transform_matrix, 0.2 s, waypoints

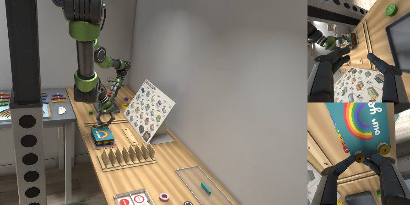R 288 185 872, -1 0 -100, -97 24 1, 13, tips 0 -16 145, 12 14 146, -12 15 147. L 399 434 950, -52 -69 -50, 24 45 -86, 40, tips 0 29 146, 12 -28 147, -12 -28 147. Base. Camera -83 -1160 1629, 41 82 -39, 91 -40 12
right matrix: -0.240 -0.971 -0.005 0.288 -0.971 0.240 0.003 0.185 -0.002 0.006 -1.000 0.872; gripper: 0.013; thumb: 0.000 -0.016 0.145; index: 0.012 0.014 0.146; middle: -0.012 0.015 0.147
left matrix: -0.819 0.239 -0.522 0.399 0.569 0.450 -0.688 0.434 0.071 -0.860 -0.505 0.950; gripper: 0.040; thumb: 0.000 0.029 0.146; index: 0.012 -0.028 0.147; middle: -0.012 -0.028 0.147
base: 0.000 0.000 0.000

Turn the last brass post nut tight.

right matrix: -0.748 -0.664 0.002 0.288 -0.664 0.748 -0.006 0.185 0.002 -0.006 -1.000 0.873; gripper: 0.000; thumb: 0.000 -0.001 0.139; index: 0.012 0.004 0.142; middle: -0.012 0.004 0.142
left matrix: -0.819 0.239 -0.522 0.400 0.569 0.450 -0.688 0.434 0.070 -0.861 -0.504 0.949; index: 0.012 -0.027 0.147; middle: -0.012 -0.027 0.146
